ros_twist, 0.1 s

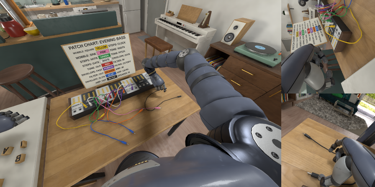R 516 -366 59, -9 -29 -95, -99 -9 12, 46, tips 15 5 121, 15 88 122, 7 44 74, -10 40 66, -22 39 59. L 505 440 175, 70 12 -70, -18 98 0, 10, tips 17 -29 107, 17 -65 107, 6 -43 74, -10 -40 66, -21 -40 59. Base. Camera 120 -28 606, 58 -24 -78, -38 -93 0

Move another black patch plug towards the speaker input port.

right_twist: {linear: {x: 0.000, y: -0.038, z: -0.046}, angular: {x: -0.32, y: -0.01, z: 0.25}}
right_gripper: {position: 0.046}
right_thumb: {thumb_x: 0.000, thumb_y: 0.000, thumb_z: 0.000}
right_index: {index_x: 0.000, index_y: 0.000, index_z: 0.000}
right_middle: {middle_x: 0.000, middle_y: 0.000, middle_z: 0.000}
right_ring: {ring_x: 0.000, ring_y: 0.000, ring_z: 0.000}
right_little: {little_x: 0.000, little_y: 0.000, little_z: 0.000}
left_twist: {linear: {x: 0.000, y: 0.000, z: 0.000}, angular: {x: 0.00, y: 0.00, z: 0.00}}
left_gripper: {position: 0.011}
left_thumb: {thumb_x: 0.000, thumb_y: 0.000, thumb_z: 0.000}
left_index: {index_x: 0.000, index_y: 0.000, index_z: 0.000}
left_middle: {middle_x: 0.000, middle_y: 0.000, middle_z: 0.000}
left_ring: {ring_x: 0.000, ring_y: 0.000, ring_z: 0.000}
left_little: {little_x: 0.000, little_y: 0.000, little_z: 0.000}
cmd_vel: {linear: {x: 0.000, y: 0.000}, angular: {z: 0.00}}
